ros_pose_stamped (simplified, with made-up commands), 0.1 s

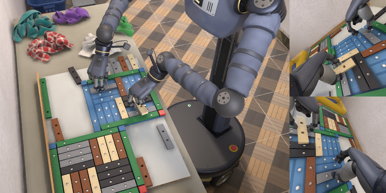R 500 -159 810, -3 -2 -100, 80 60 -4, 33, tips 15 23 125, 24 71 126, 6 71 126, -10 40 66, -22 39 59. L 432 14 814, 2 -1 -100, -99 15 -2, 23, tips 15 -28 124, 24 -66 126, 6 -66 125, -11 -43 56, -22 -42 51. Base. Camera 909 758 1810, -38 -56 -74, -83 56 0
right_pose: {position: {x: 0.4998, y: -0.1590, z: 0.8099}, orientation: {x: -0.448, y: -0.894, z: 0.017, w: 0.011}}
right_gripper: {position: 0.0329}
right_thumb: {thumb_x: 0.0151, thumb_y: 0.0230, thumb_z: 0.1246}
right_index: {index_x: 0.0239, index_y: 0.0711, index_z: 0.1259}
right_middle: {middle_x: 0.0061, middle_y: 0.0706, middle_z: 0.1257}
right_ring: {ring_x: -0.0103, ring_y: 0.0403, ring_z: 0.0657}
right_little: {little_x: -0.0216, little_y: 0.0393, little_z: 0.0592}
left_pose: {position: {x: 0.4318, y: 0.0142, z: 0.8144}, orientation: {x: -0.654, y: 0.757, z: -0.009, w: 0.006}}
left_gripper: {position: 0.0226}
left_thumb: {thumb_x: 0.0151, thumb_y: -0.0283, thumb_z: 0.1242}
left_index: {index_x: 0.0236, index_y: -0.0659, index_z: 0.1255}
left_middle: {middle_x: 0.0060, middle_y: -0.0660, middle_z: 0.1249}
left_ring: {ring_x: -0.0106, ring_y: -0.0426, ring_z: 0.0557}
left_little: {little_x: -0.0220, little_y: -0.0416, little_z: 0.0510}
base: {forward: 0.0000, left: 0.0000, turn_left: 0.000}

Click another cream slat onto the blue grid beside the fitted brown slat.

right_pose: {position: {x: 0.5298, y: -0.1813, z: 0.8097}, orientation: {x: -0.517, y: -0.856, z: 0.004, w: 0.002}}
right_gripper: {position: 0.0331}
right_thumb: {thumb_x: 0.0150, thumb_y: 0.0235, thumb_z: 0.1246}
right_index: {index_x: 0.0240, index_y: 0.0710, index_z: 0.1262}
right_middle: {middle_x: 0.0062, middle_y: 0.0714, middle_z: 0.1258}
right_ring: {ring_x: -0.0104, ring_y: 0.0402, ring_z: 0.0657}
right_little: {little_x: -0.0213, little_y: 0.0393, little_z: 0.0586}
left_pose: {position: {x: 0.4250, y: -0.0138, z: 0.8142}, orientation: {x: -0.644, y: 0.765, z: -0.009, w: 0.006}}
left_gripper: {position: 0.0082}
left_thumb: {thumb_x: 0.0171, thumb_y: -0.0434, thumb_z: 0.1202}
left_index: {index_x: 0.0231, index_y: -0.0569, index_z: 0.1235}
left_middle: {middle_x: 0.0060, middle_y: -0.0590, middle_z: 0.1230}
left_ring: {ring_x: -0.0108, ring_y: -0.0429, ring_z: 0.0553}
left_little: {little_x: -0.0212, little_y: -0.0408, little_z: 0.0519}
